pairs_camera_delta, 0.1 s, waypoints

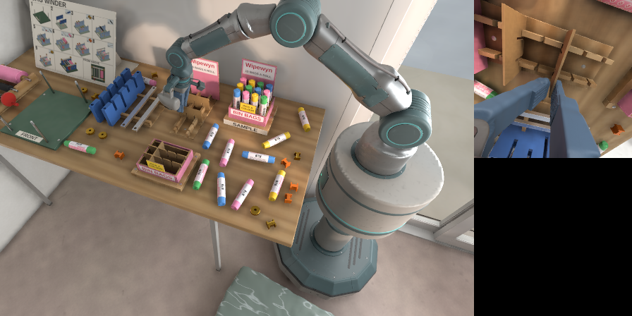R -219 -193 1093, -18 54 82, -34 75 -56, 8. Base. Camera 827, 2 -59 -80

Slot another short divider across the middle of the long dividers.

position x=+0 y=+0 z=+0 rotation rx=-0.6 ry=-0.4 rz=-0.2 grip=-8
